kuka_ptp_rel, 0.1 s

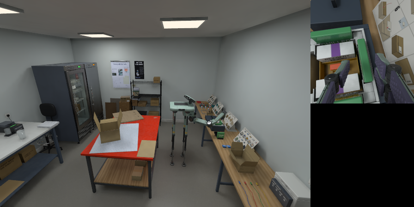R joints 48 89 -59 83 -70 92 -38, 799 37 1032, 13 58 -80, 98 -20 1, 44. Torso joints 618. Base. Camera -295 -2616 2255, -8 94 -33, 100 8 0

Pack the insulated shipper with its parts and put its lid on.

PTP_REL {A1 2.93, A2 -0.32, A3 0.31, A4 2.41, A5 -0.60, A6 -0.82, A7 2.87}
